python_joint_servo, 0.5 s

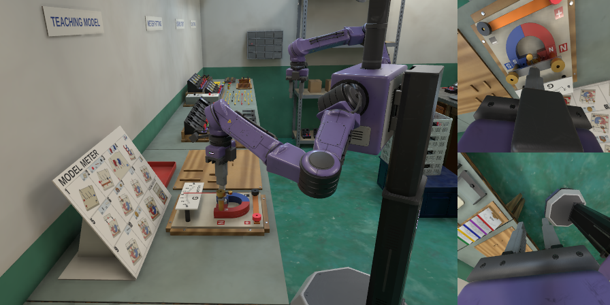R joints 157 51 34 119 -28 -93 -30, 419 -246 245, 0 0 -100, -97 -22 0, 35. L joints 146 117 43 124 -56 -135 -113, 344 459 109, 1 0 -100, -4 100 0, 0. Torso joints 728. Base. Camera -219 1217 558, 54 -77 -35, -82 -57 -2
right.servo_j([2.748, 0.891, 0.597, 2.081, -0.490, -1.623, -0.532])
right.gripper.move(0.035)
left.servo_j([2.541, 2.043, 0.753, 2.164, -0.973, -2.350, -1.974])
left.gripper.move(0.000)
torso.move(0.728)
base.move(0.000, 0.000, 0.000)

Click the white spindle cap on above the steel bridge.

right.servo_j([2.736, 0.876, 0.605, 2.070, -0.485, -1.618, -0.533])
left.servo_j([2.567, 2.074, 0.693, 2.149, -1.039, -2.322, -2.015])
